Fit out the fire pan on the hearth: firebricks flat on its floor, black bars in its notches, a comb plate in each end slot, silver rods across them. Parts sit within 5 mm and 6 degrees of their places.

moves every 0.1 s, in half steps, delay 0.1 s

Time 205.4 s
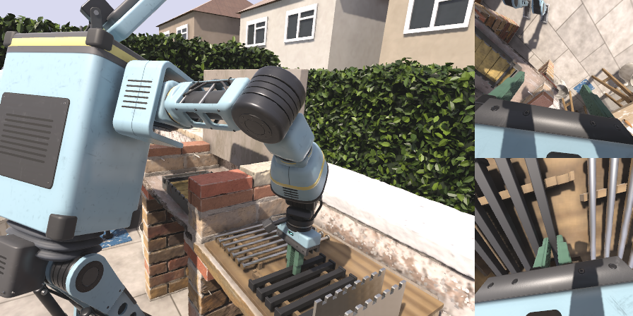C515 R542621413500600500448500586014e512510369 L359530556500600500409500542109e288504546

hold
R500478500
R497456505
R492434530e480486486
R485420558e487490490
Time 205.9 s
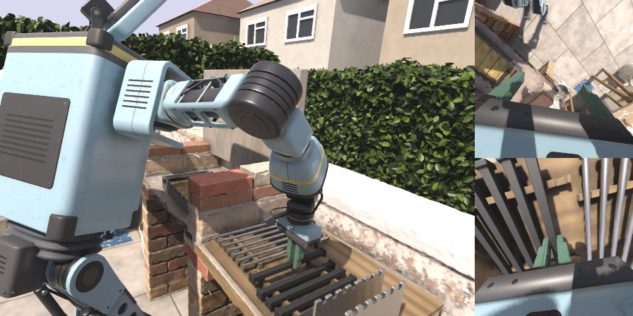C515 R542615414500600500448500586014e510508367 L359530556500600500409500542109e288504546

R479416583e502498504
R476422593e517504515
R472426599e531512527
R474426600e538516534
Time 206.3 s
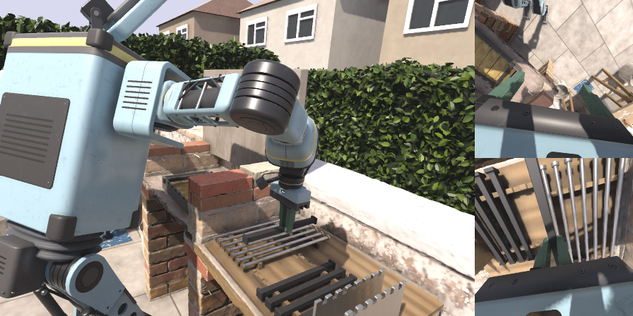C515 R537596435500600500449500586014e512508369 L359530556500600500409500542109e288504546

R475426599500498500500e545522545
R475428599e551526555
R471428601
R471432601500500500500
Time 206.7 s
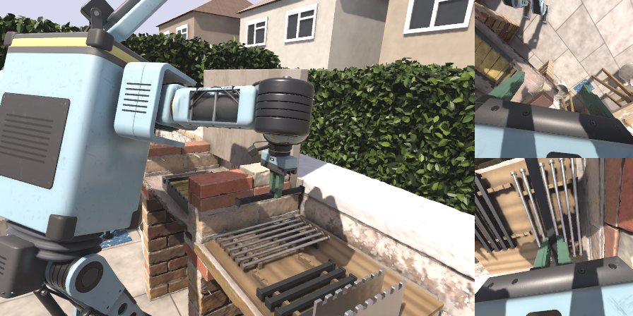C515 R531580457500600500449500586014e522513381 L359530556500600500409500542109e288504546

R466440605
R461450607
R453464609
R447474610
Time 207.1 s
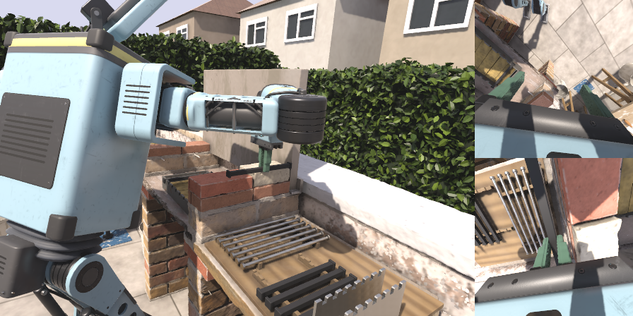C515 R522570480500600500449500586014e534519404 L359530556500600500409500542109e288504546

R440486611e528522639
R437496607e514518638
R434506605498498499500e504518636
R431516603e492520632
